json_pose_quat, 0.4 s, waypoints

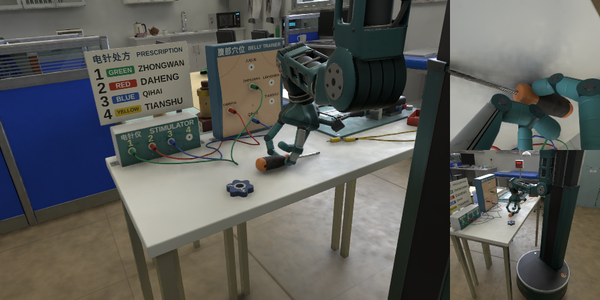R 166 -233 6, 31 24 -92, 73 56 39, 29, tips 0 30 104, 17 10 140, -18 10 141. Base. Camera 231 481 348, 11 -92 -39, -99 -8 -7
{"arm": {"position": [0.166, -0.233, 0.006], "rotation": [0.085, 0.434, 0.879, 0.180], "gripper": 0.029, "thumb": [0.000, 0.030, 0.104], "index": [0.017, 0.010, 0.140], "middle": [-0.018, 0.010, 0.141]}, "base": [0.000, 0.000, 0.000]}

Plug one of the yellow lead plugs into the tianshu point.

{"arm": {"position": [0.169, -0.236, 0.005], "rotation": [0.085, 0.431, 0.880, 0.181], "gripper": 0.014, "thumb": [0.000, 0.030, 0.105], "index": [0.012, 0.007, 0.137], "middle": [-0.011, 0.007, 0.138]}}
